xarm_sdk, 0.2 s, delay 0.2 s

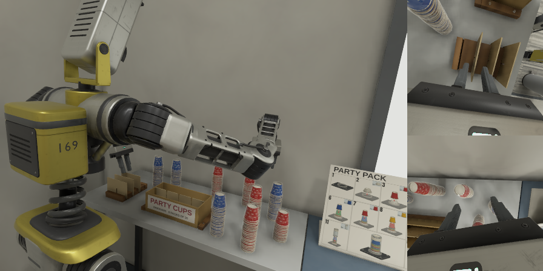R 623 -321 223, 37 15 -92, 37 -93 0, 69. L 418 275 104, 3 -33 -94, -99 -11 0, 30. Base. Camera -374 -617 555, 84 50 -22, 52 -85 7
right.set_servo_cartesian([622.6, -320.6, 223.3, -179.8, -23.7, 21.4])
right.set_gripper_position(535)
left.set_servo_cartesian([417.6, 275.0, 103.9, 179.9, -19.4, -83.7])
left.set_gripper_position(229)
base.move(0.0, 0.0, 0.0)

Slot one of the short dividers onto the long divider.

right.set_servo_cartesian([622.7, -320.7, 223.2, -179.7, -23.7, 21.4])
left.set_servo_cartesian([418.0, 274.9, 68.1, 179.9, -19.4, -83.9])
base.move(-0.2, 0.0, 0.0)
